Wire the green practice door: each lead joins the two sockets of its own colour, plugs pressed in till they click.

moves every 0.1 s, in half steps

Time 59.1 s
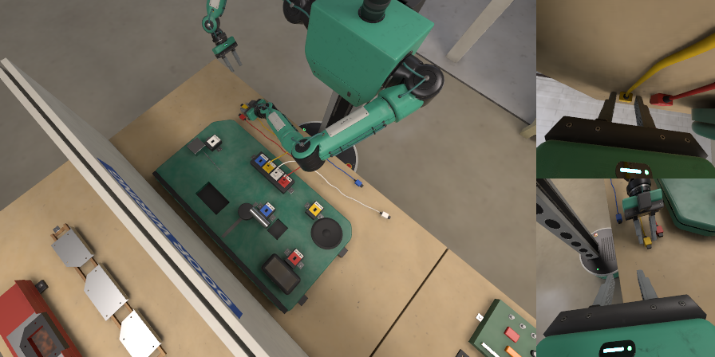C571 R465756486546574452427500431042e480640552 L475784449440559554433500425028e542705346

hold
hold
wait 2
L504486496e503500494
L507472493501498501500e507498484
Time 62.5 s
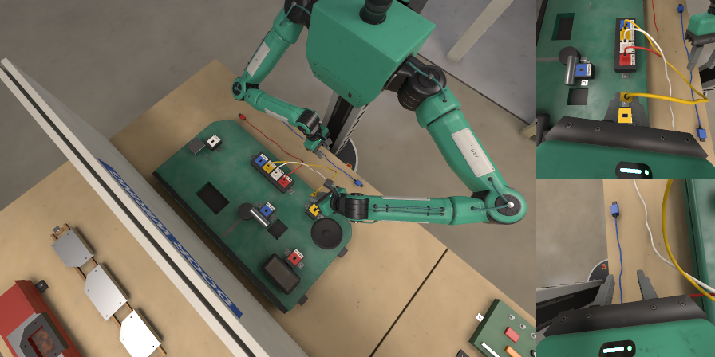C571 R570762370544587477435513425042e481744443 L550741315456581539576511564021e664674293

R603520437477510497500 L528544452513480487500
R599520444477510494500 L520542469507488493500
R589520454479508493500 L510530484
R577520464482508493500 L504518496
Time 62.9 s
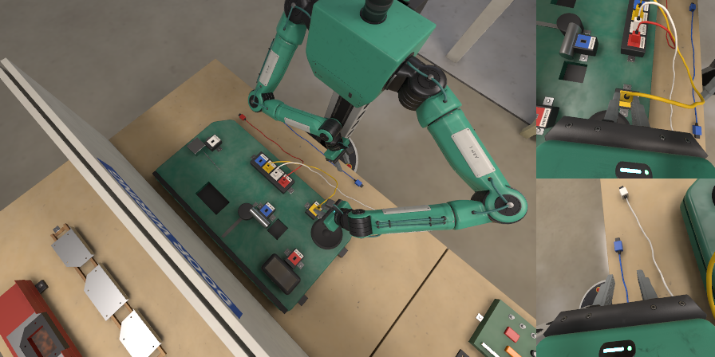C571 R591766357544581460430503428042e499750435 L555750307457581541570501572021e666676294

R561518476487506493500 L501506501
R547516485489504494500 L500500503
R531514492492502494500
R518508496496502496500
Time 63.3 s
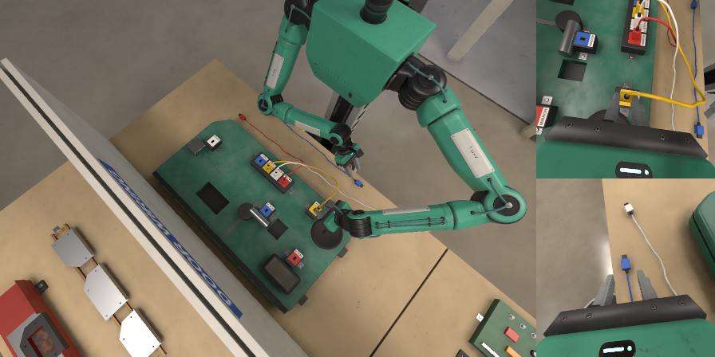C571 R602770352546575453428500431042e508754435 L555751307457581540570501571021e666676294

R507504499
hold
hold
hold
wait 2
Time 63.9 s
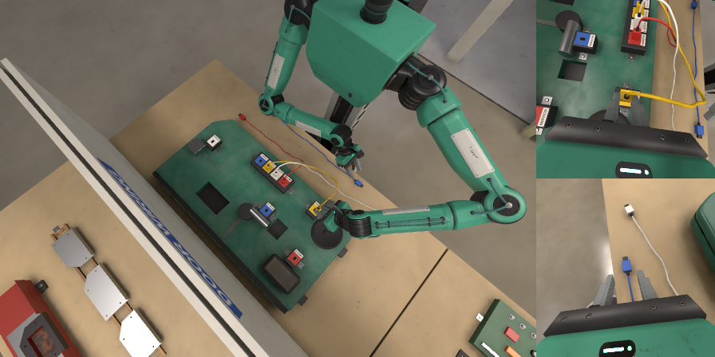C571 R603771351546575452428500431042e509754435 L555751307457581540570501571021e666676294

R497498506 L499496504
L497496506
hold
hold
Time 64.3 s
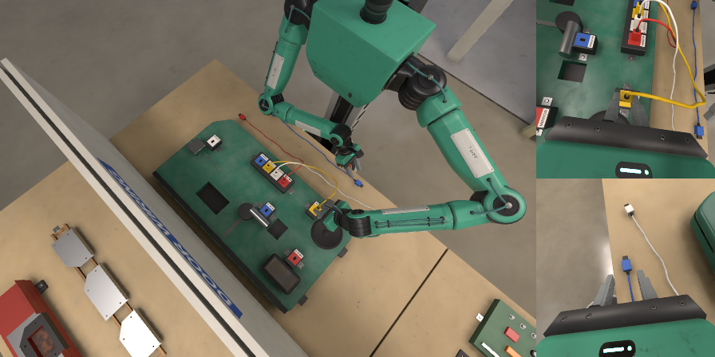C571 R602771352546575452428500431042e508754436 L555751307457581540570501571021e665676294

hold
L500506506501500499500
L501514507
L501524510500500497500
L501532513500498497500
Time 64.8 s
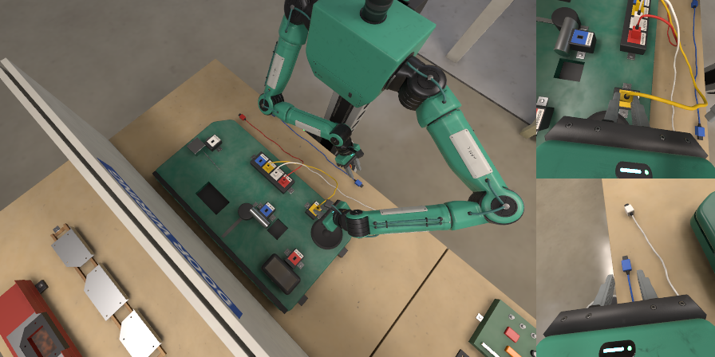C571 R602771352546575452428500431042e508754436 L555754308458581541570500571021e664677294

L501532513
L500526508
L501520504
L500516503
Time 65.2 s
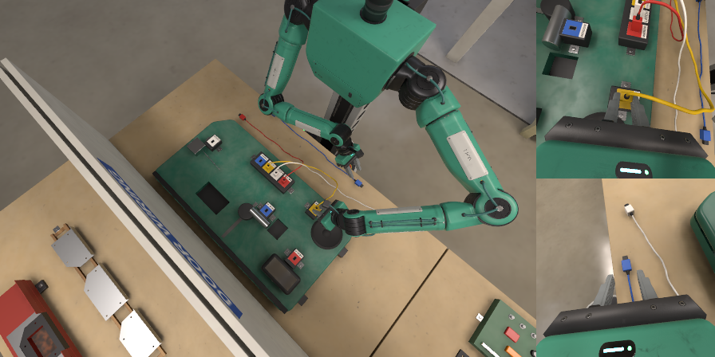C571 R602771352546575452428500431042e508754436 L555760309459581541569499572021e663679293

L500512503
L500514503
L500514503500500497500
hold
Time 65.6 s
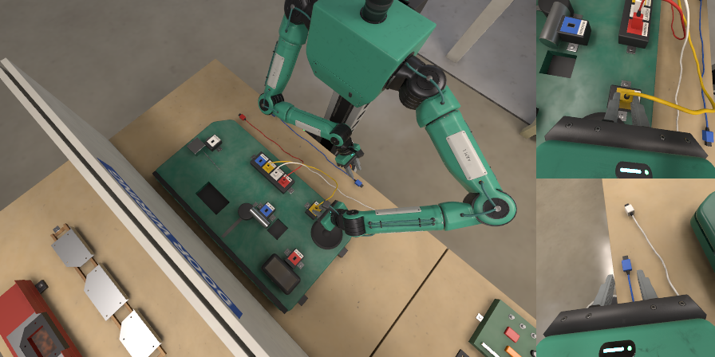C571 R603771352546575452428500431042e508754436 L555762310458581541569499572021e663680293

L500504503
hold
L500506503
L500510503
L500518503497500497500
L500526503496500496500e486502494
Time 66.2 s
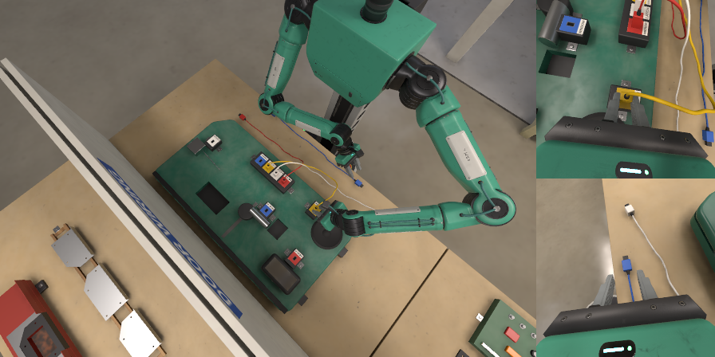C571 R603770352546575452428500431042e508754436 L555763310459582541569499572021e662680293

L500532503
L500528503
L500528503496500496500
L500522503
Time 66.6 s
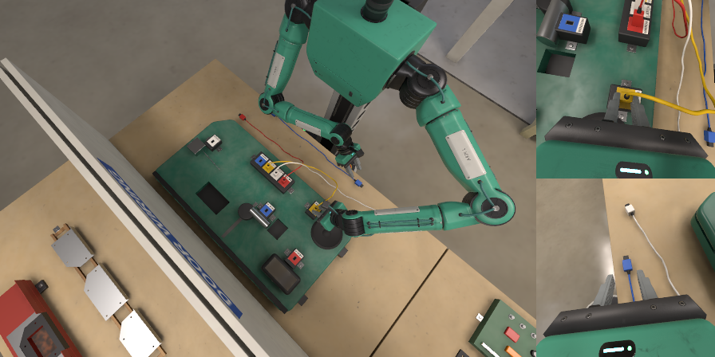C571 R603771352546575452428500431042e508754436 L555763310459581541569499572021e662680293

L500514503499500496500
L500504503500500497500
L500496503500500500500
L500494503
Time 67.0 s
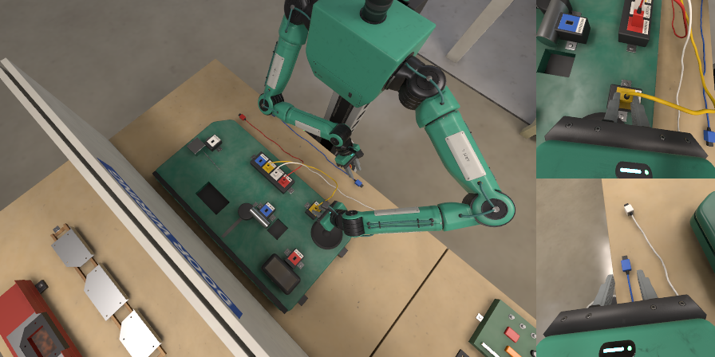C571 R602771351546575452428500431042e508754436 L555763310459581541570499572021e662680293

hold
hold
hold
R504504499499500501492
R510508493499498501500 L500494503500500500521
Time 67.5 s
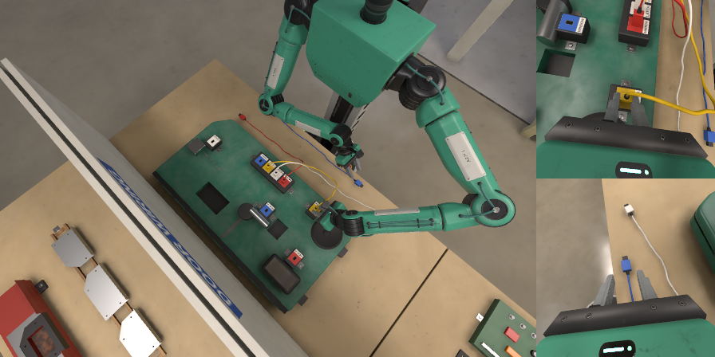C571 R603771351546575452428500431034e509754435 L555763310459581541570499572021e662680293

R518514485
R524522476500496500500
R526528477 L503500500
R520532480499496499500 L504496499
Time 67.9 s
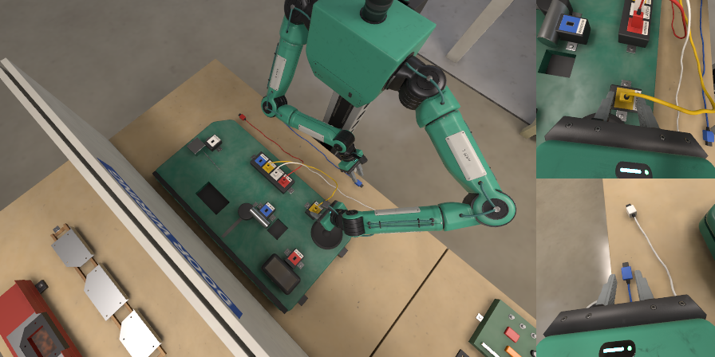C571 R607776346547575453429500429034e513754432 L555763309459581541570499572042e662680293

R514534489 L511482494
R507532496 L517464489
R503522500 L526442477
R501514501 L534426469
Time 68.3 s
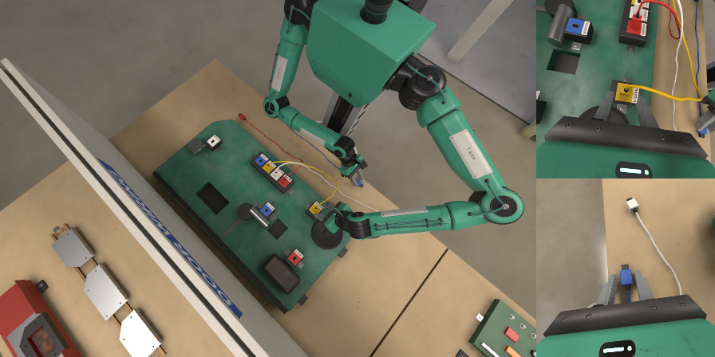C571 R609782344548574453430500428034e515754432 L559756306459581541569499572042e667677295

L544420462
R500500503500500500466 L550420456
L548434455
L545452458
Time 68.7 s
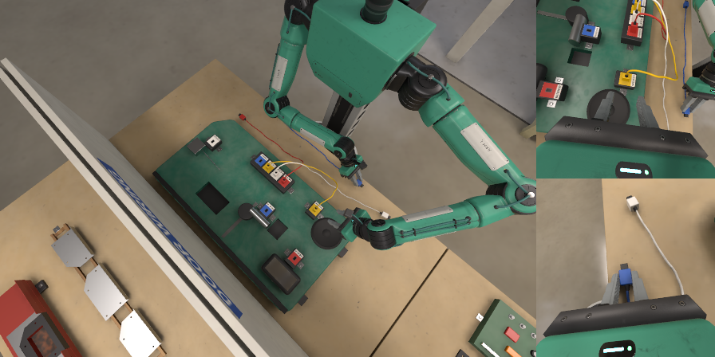C571 R609783344548574453430500428021e515754432 L569740296459581541569499572042e677672300

L535472470
L523484480
L511492492
hold
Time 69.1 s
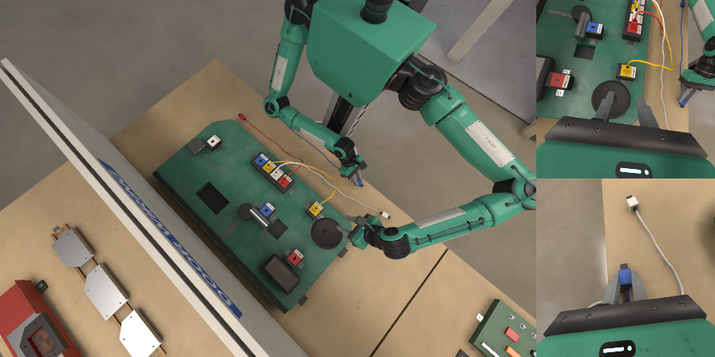C571 R609783344548574453430500429021e515754432 L574736291459581541570499572042e681670302

hold
hold
R497486503 L486496494492500503500
R493470504501502499500 L470492481480502508500
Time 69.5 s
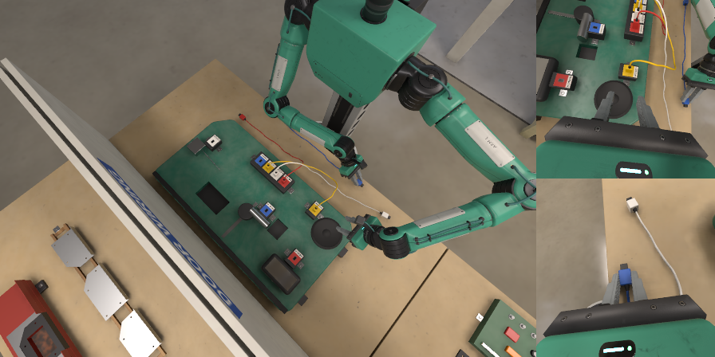C571 R609781344548574453430500429021e514754432 L572735290457582538570503572042e680670302

R482446504507510493500 L445484464465504518500e484494487
R470424507514518489500 L422472450452504528500
R455412511521528482500 L404456443440506537500
R442412512527536476500 L394444444435508542500
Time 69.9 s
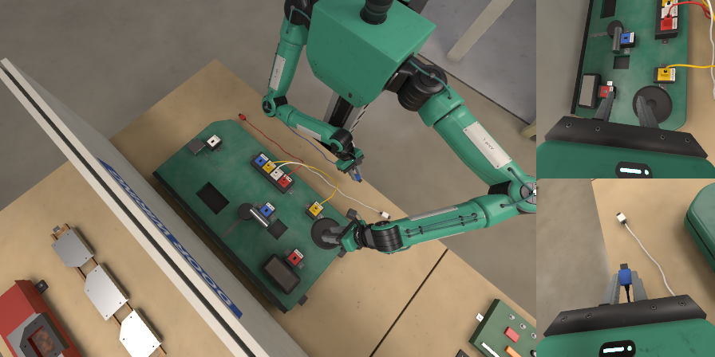C571 R601765346549574454420517442021e512754433 L555729278440579510567543560042e676670299

R432420514530544470500 L393426451433510549500
R426428514534548469500 L397412461433510552500
R421436514537550466500 L407398474435510553500
R419444515537548466500 L418390488439512555500
